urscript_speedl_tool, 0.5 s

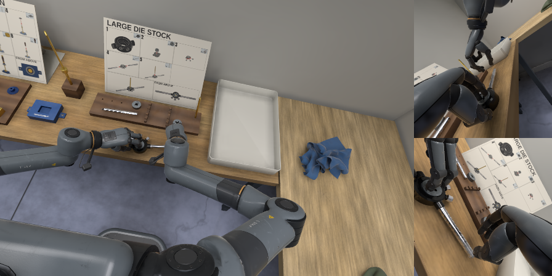R 26 823 417, 26 95 17, -28 -9 96, 25, tips 17 26 124, 25 67 125, 6 67 125, -13 40 67. L -143 851 392, 41 89 19, -83 45 -33, 28, tips 17 -25 124, 26 -69 124, 6 -69 124, -13 -40 66. Base. Camera 882, 16 87 47, 98 -18 0

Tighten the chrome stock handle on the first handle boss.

speedl(in_tool([0.004, -0.021, 0.041, 0.23, 0.53, 0.42]), a=5) # right
rq_move(186) # right
set_thumb([0.000, 0.000, 0.000]) # right
set_index([0.000, 0.000, 0.000]) # right
set_middle([0.000, 0.000, 0.000]) # right
set_ring([0.000, 0.000, 0.000]) # right
speedl(in_tool([0.000, 0.000, 0.000, 0.00, 0.00, 0.00]), a=5) # left
rq_move(221) # left
set_thumb([0.000, 0.000, 0.000]) # left
set_index([0.000, 0.000, 0.000]) # left
set_middle([0.000, 0.000, 0.000]) # left
set_ring([0.000, 0.000, 0.000]) # left
set_base([0.000, 0.000, 0.000])
